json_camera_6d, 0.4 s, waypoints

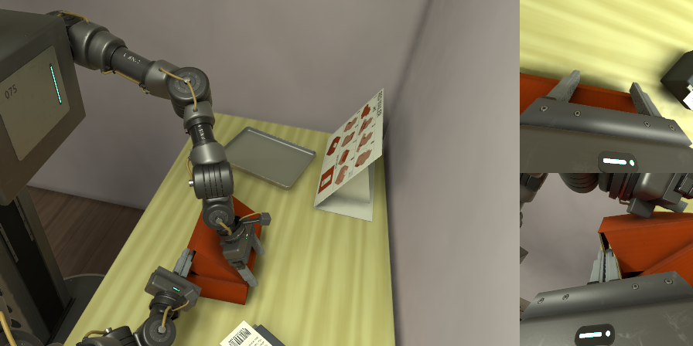R -176 199 965, 19 -64 74, 82 52 25, 2. L -9 237 1021, 42 75 52, -17 62 -76, 90. Base. Camera 917, 8 -76 -64
{"right": {"position": [-0.176, 0.199, 0.965], "rotation": [0.545, -0.557, -0.626, 0.816, 0.523, 0.246], "gripper": 0.002}, "left": {"position": [-0.009, 0.237, 1.021], "rotation": [0.893, -0.231, -0.387, -0.171, 0.622, -0.764], "gripper": 0.090}, "base": [0.000, 0.000, 0.000]}

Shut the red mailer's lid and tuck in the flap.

{"right": {"position": [-0.179, 0.194, 0.963], "rotation": [0.656, -0.481, -0.582, 0.729, 0.603, 0.323], "gripper": 0.000}, "left": {"position": [-0.009, 0.238, 1.023], "rotation": [0.887, -0.238, -0.395, -0.172, 0.623, -0.763], "gripper": 0.090}, "base": [0.000, 0.000, 0.000]}
